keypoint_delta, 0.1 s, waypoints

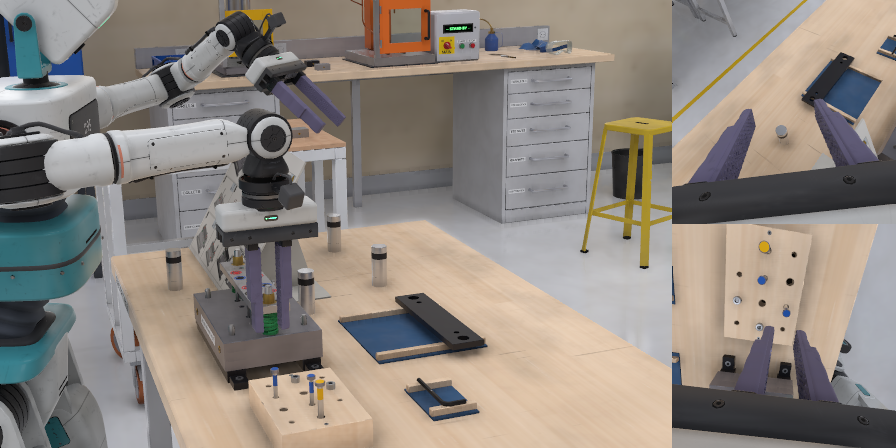R -102 489 1286, -1 100 1, -95 0 -32, 24. L -24 314 1873, 68 64 -36, -47 0 -88, 72. Base. Camera 636, -1 27 96, 100 3 0

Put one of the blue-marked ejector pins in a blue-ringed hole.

R501514488504499499504500498 L501499500496502499498502498 B500500500
